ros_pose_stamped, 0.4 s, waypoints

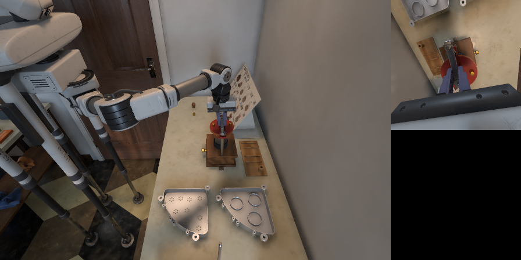R 800 -32 253, 7 -1 -100, -100 7 -7, 13. Base. Camera 720 -667 786, -4 74 -67, 100 1 -5
pose: {position: {x: 0.7998, y: -0.0321, z: 0.2530}, orientation: {x: -0.682, y: 0.731, z: -0.027, w: 0.022}}
gripper: {position: 0.0129}
base: {forward: 0.0000, left: 0.0000, turn_left: 0.000}

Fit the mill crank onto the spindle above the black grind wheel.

pose: {position: {x: 0.8031, y: -0.0316, z: 0.2468}, orientation: {x: -0.704, y: 0.710, z: -0.001, w: -0.002}}
gripper: {position: 0.0000}
base: {forward: 0.0001, left: -0.0001, turn_left: 0.000}
